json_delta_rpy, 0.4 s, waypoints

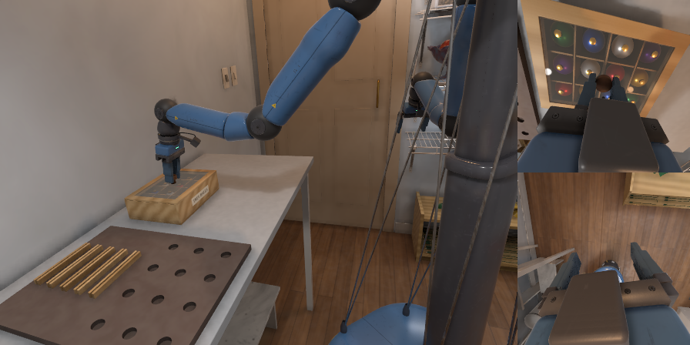R 412 -432 81, 29 -19 -94, -54 -84 0, 94. L 523 592 100, 11 9 -99, 68 -73 0, 29. Base. Camera -489 751 477, 84 -40 -37, -46 -88 -9

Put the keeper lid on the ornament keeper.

{"right": {"position": {"x": 0.2, "y": 0.2, "z": 0.0}}, "left": {"position": {"x": 0.3, "y": 0.2, "z": 0.0}, "rotation": {"roll": -0.1, "pitch": 0.0, "yaw": 0.0}, "grip": 0.58}, "base": {"forward": 0.1, "left": -0.1, "turn_left": 0.0}}
